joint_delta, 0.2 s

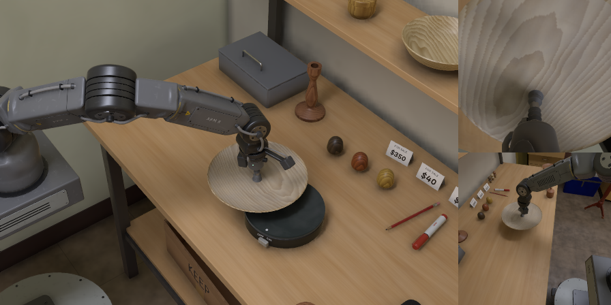R joints 58 59 38 80 -39 48 -137, 553 -322 839, 13 -1 -99, -81 -58 -10, 0. Torso joints 477. Camera -189 -1228 2050, 42 59 -69, 81 -59 -1

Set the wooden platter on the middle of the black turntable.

R495560500371506561432500
